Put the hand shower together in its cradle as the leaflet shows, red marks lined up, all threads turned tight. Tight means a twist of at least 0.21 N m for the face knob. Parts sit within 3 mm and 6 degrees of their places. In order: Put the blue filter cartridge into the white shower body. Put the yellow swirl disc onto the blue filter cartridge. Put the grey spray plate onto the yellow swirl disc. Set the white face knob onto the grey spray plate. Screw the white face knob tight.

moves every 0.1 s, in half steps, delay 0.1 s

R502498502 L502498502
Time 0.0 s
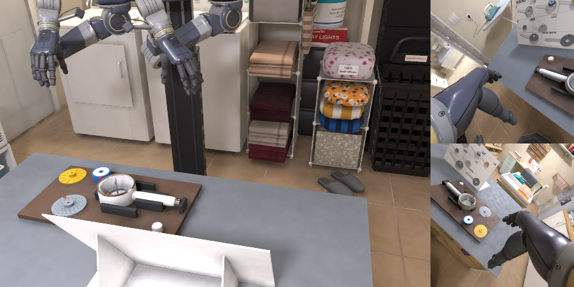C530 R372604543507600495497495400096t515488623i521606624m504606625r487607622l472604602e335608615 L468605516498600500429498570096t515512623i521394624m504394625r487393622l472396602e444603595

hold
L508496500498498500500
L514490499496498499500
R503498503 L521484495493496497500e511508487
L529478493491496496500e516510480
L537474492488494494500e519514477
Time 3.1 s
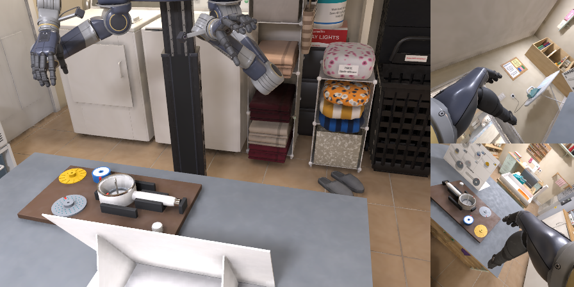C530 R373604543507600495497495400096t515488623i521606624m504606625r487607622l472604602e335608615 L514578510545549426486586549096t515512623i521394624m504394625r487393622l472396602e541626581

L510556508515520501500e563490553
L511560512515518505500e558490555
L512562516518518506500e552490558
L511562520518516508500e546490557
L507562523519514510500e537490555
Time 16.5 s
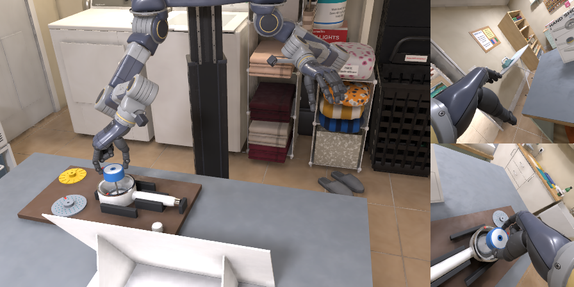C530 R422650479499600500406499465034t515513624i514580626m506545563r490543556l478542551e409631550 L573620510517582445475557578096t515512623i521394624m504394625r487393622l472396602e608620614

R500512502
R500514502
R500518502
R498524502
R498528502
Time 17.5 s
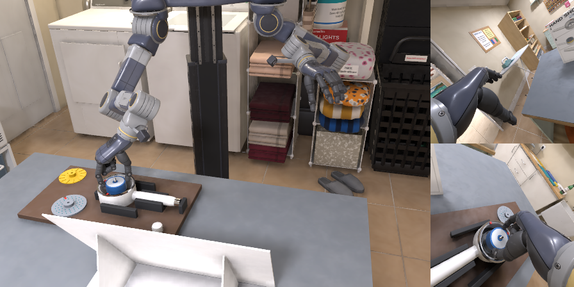C530 R422661479499600500406499465034t515513624i514580626m506545563r490543556l478542551e410635554 L573620510517582445475557578096t515512623i521394624m504394625r487393622l472396602e608620614

R498512502
R498510502t499512499i502488499
R500508502
R500506502
hold
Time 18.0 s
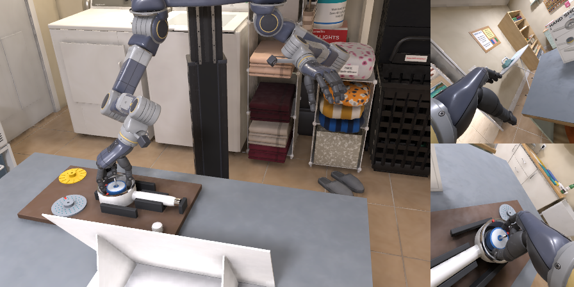C530 R422665479499600499406499465034t514513624i515580626m506545563r490543556l478542551e411637555 L573620510517582445475557578096t515512623i521394624m504394625r487393622l472396602e608620614

hold
Rt502512498
hold
Rt501509499i500491499
Rt500503500i500497500
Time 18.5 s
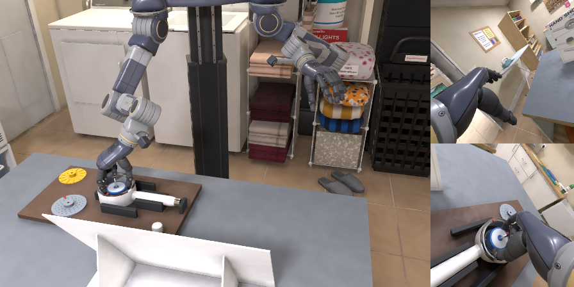C530 R422665479499600499406499465034t514513624i516580626m506545563r490543556l478542551e411637555 L573620510517582445475557578096t515512623i521394624m504394625r487393622l472396602e608620614

Rt499499500i500501500
Rt499498500i500502500
Rt499498500i500503500
Rt500498500
Rt501499500i500501500m500499504r500499502l500499502
Rm500499505l500498504
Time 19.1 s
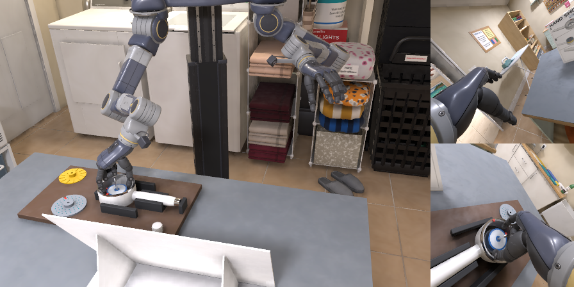C530 R422665479499600499406499465038t513510624i515583626m506545563r490543556l478542551e411637555 L573620510517582445475557578096t515512623i521394624m504394625r487393622l472396602e608620614

Rm500499505
Rr500500502l500500502
R500498502l501500501
Rr500500502
R500496502r500499501
Rr500499501
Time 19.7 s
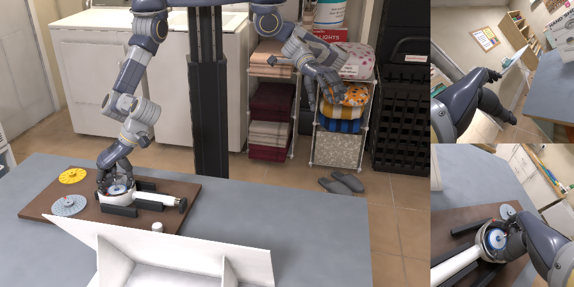C530 R422665479499600499406499465038t514510624i515583626m506543568r490542559l478540555e411637555 L573620510517582445475557578096t515512623i521394624m504394625r487393622l472396602e608620614

hold
Rm500500501r500500501
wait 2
R498480502e494488490
R498462502e491482484
R498456502m500500502r500500502l500500501e493482482
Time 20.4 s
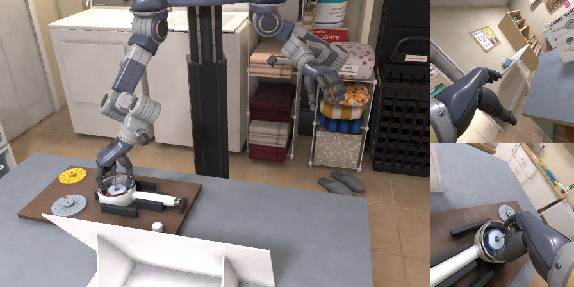C530 R422662479499600499406499465038t514510624i515583626m506543569r490541561l479540556e410636555 L573620510517582445475557578096t515512623i521394624m504394625r487393622l472396602e608620614

R500458502m500500503l500500502
R500456502t501500500m500500504l500499502
R500460502r500500502l501499502
R500474502m500500502l500500502
Rr500500502
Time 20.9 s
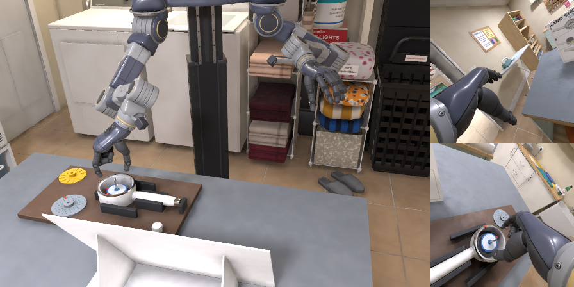C530 R422651479499600499406499465038t515510624i515583626m506543573r490541564l479539558e409632550 L573620510517582445475557578096t515512623i521394624m504394625r487393622l472396602e608620614

Rl500500501
Rr500499501
Rr500499501
Rt500498500i499504500
Rt500491501i499511500
Rt500483500i500518499
Rt500481499i500518498
Rt500486498i501512498
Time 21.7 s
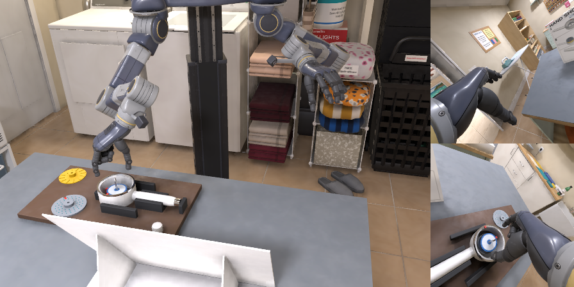C530 R422651479499600499406499465052t515502625i514594626m506543574r490540566l478539559e409631550 L573620510517582445475557578096t515512623i521394624m504394625r487393622l472396602e608620614

hold
hold
hold
R483498513498500500500t500504501i500496501
R465498528494498498500t500512502i499488502
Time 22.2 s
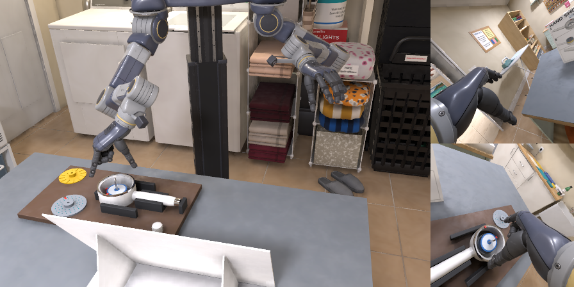C530 R422651480499600499406499465072t515488623i515606624m506543574r490540566l478539559e409631550 L573620510517582445475557578096t515512623i521394624m504394625r487393622l472396602e608620614

R444500543492498496500t500512501
R430498551492498496500t500512499i500486496e465526568
R423498558494498496500t500510494i500489491e467526576
R423500560494498496500t500511488i501488485e476526579
R423500558494498498500t501511484i501489486
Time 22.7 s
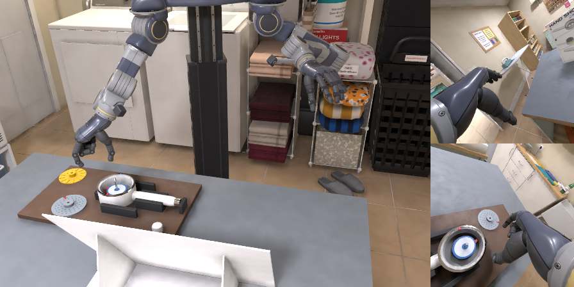C530 R405651492503600493407500463043t515506622i515585619m506543574r490540566l478539559e401638566 L573620510517582445475557578096t515512623i521394624m504394625r487393622l472396602e608620614

R423500558494500498500t501510487i501490491
R423506558492500496500t501510493i501496498
R425514557492498496500t500504497i500499498
R432534551494498498500t500503499i500497499e529528577
R444552543494498498500t500503499e545530568
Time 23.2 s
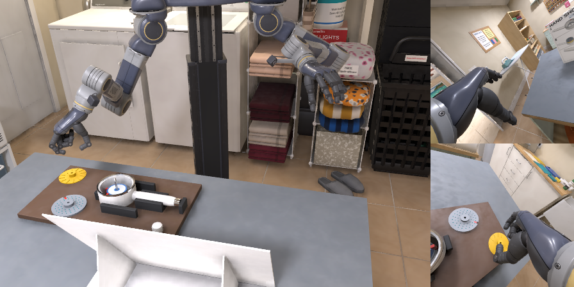C530 R384653507506599486408500462024t516520607i516575608m506543574r490540566l478539559e402646588 L573620510517582445475557578096t515512623i521394624m504394625r487393622l472396602e608620614

R467556528492498496500t500499500i500499500
R487548513t500502499i500498499m500500499r500500499l500500499
R496528504496500500500t500499500i500500501m500500501r500500501l501500500
Rt500501500i500497500m501500500r500500499
Rt501501501i500500501m500500501r500500501l500500501
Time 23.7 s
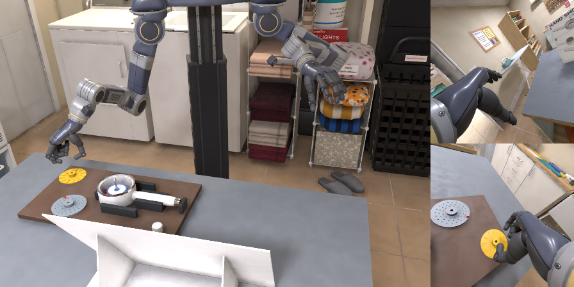C530 R378665511508598481408500460021t516521606i517572607m506543574r490540566l479539559e414652599 L573620510517582445475557578096t515512623i521394624m504394625r487393622l472396602e608620613

Rt500502500i500498499r499500500l500501500
R500502502t500501500i500501500r500500501e508504496
R498514502e524508495
R498526502e534510496
R498532502l500499500e532510501
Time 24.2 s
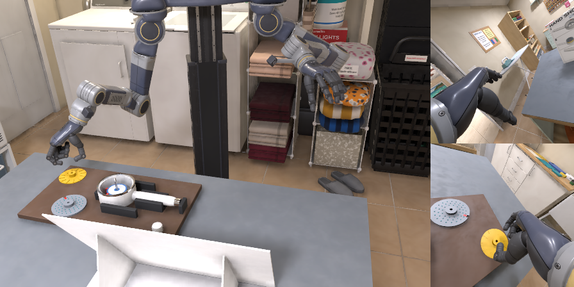C530 R377667511508598481408500460019t516523606i517571607m506543574r490540566l479540559e416653599 L573620510517582445475557578096t515512623i521394624m504394625r487393622l472396602e608620613

R498532502
R498532502
R500530502
R500524502e526504499
R500518502e522504497
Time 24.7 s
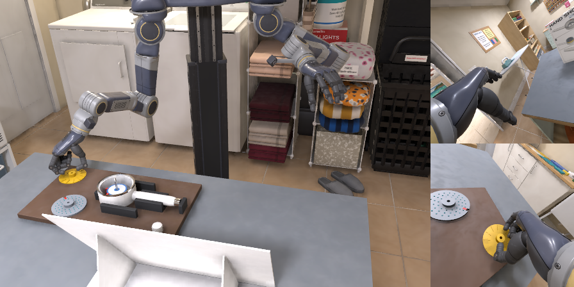C530 R377675511508598481408500460020t516523606i517571607m506543574r490540566l479539559e424655600 L573620510517582445475557578096t515512623i521394624m504394625r487393622l472396602e608620613

R500510502e512502497
hold
R500500502
R500500502
hold
hold
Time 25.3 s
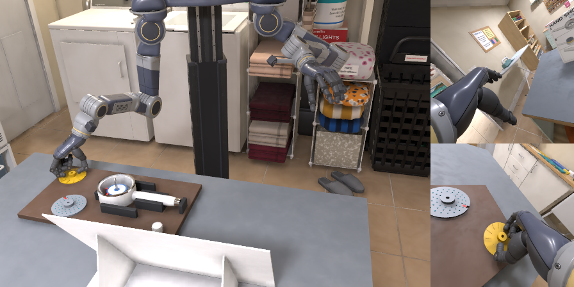C530 R377678511508598481408500461020t516523606i517571607m506543574r490540566l479539559e427656600 L573620510517582445475557578096t515512623i521394624m504394625r487393622l472396602e608620613

Rt501505500i501495500
hold
R500498502
Ri500495500
Rt500501500i500495500
Rt500501500i500495500
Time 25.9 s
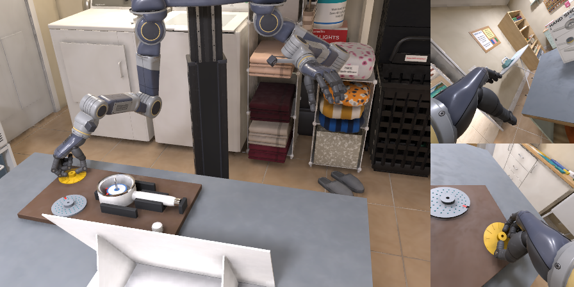C530 R377677511508598481408500461011t517528606i518564608m506543574r490540566l479539559e427656600 L573620510517582445475557578096t515512623i521394624m504394625r487393622l472396602e608620613

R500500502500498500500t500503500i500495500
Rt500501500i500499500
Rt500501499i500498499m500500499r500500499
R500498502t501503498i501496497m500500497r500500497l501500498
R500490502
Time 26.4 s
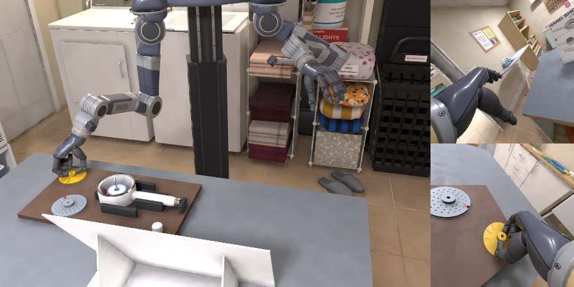C530 R377677511508598481408500460009t517529606i518562608m506543574r490540566l479539559e427656600 L573620510517582445475557578096t515512623i521394624m504394625r487393622l472396602e608620613

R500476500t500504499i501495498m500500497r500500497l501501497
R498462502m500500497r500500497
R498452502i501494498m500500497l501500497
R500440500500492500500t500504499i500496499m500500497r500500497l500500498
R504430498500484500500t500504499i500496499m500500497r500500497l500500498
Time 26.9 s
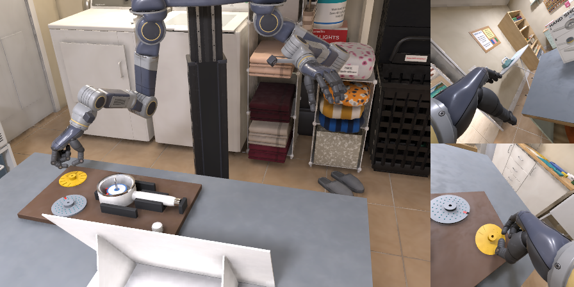C530 R377668511508598481409500459002t518533605i519557606m506543569r491540562l480539555e423655598 L573620510517582445475557578096t515512623i521394624m504394625r487393622l472396602e608620613

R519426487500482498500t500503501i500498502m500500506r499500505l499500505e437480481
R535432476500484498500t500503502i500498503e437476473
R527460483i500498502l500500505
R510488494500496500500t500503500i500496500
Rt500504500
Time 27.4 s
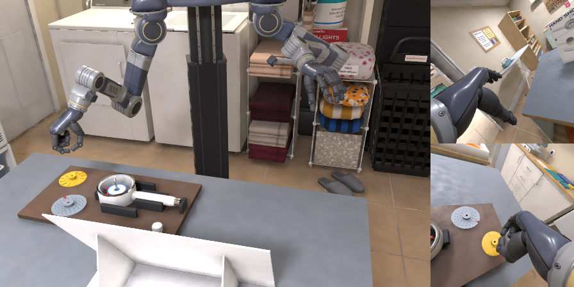C530 R383653507511598482414500448000t518537607i519554608m506543574r490540566l478539560e410650593 L573620510517582445475557578096t515512623i521394624m504394625r487393622l472396602e608620613

Rt500504500
R496504502t500494500i499509500
R488514499t499485501i498518500
R482524497t499484500i498518500
R486532499
